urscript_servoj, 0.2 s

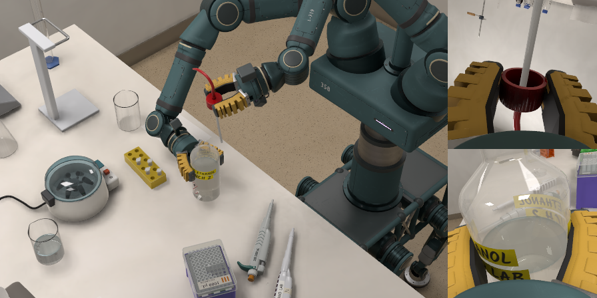R joints 20 70 8 69 62 78 41, 659 -90 998, 7 100 0, 100 -7 0, 66. L joints -76 70 -82 111 -31 -46 76, 653 -50 1244, 90 -37 -23, 35 93 -10, 34. Torso joints 182. Camera 1452 915 2375, -45 -53 -72, -75 66 -2
servoj([0.3405, 1.2176, 0.1313, 1.1984, 1.0891, 1.3663, 0.7236]) # right
rq_move(63) # right
servoj([-1.3346, 1.2211, -1.4395, 1.9359, -0.5441, -0.7995, 1.3344]) # left
rq_move(155) # left
set_torso([0.182])

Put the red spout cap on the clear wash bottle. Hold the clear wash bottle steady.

servoj([0.3394, 1.2160, 0.1321, 1.2030, 1.0899, 1.3628, 0.7204]) # right
rq_move(86) # right
servoj([-1.3190, 1.2794, -1.4445, 1.8965, -0.4509, -0.9107, 1.2249]) # left
rq_move(247) # left
